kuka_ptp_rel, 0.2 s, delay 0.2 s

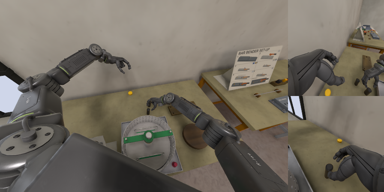R joints 56 4 -84 51 100 -39 -18, 507 125 92, -37 28 -89, 59 80 0, 38, tips 13 14 104, 20 64 105, 5 65 105, -9 34 55, -18 33 50. L joints 60 63 -57 74 118 -58 -4, 581 330 330, -14 -63 -76, -98 21 0, 45, tips 12 -11 104, 20 -68 106, 6 -68 105, -8 -34 55, -18 -32 50. Torso joints 861. Base. Head 21 52. Camera 125 29 724, 58 22 -78, 36 -93 0

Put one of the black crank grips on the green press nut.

R: PTP_REL {A1 -1.35, A2 -1.40, A3 0.61, A4 -2.53, A5 0.24, A6 0.35, A7 -2.22}
R: GRIP(38.5)
L: GRIP(44.9)
